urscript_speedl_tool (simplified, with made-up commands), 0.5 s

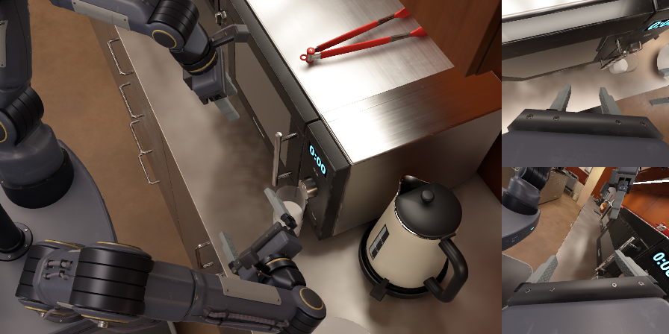R 2 953 508, -35 25 90, 69 -59 43, 110. L -31 885 722, 40 92 -1, 7 -4 -100, 54. Camera 2054, 1 84 54, 100 -1 0

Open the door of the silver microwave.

right: speedl(in_tool([-0.069, -0.007, 0.001, -0.86, 0.00, 0.66]), a=5)
right: rq_move(12)
left: speedl(in_tool([0.045, 0.078, 0.034, -0.09, 0.31, 0.25]), a=5)
left: rq_move(155)
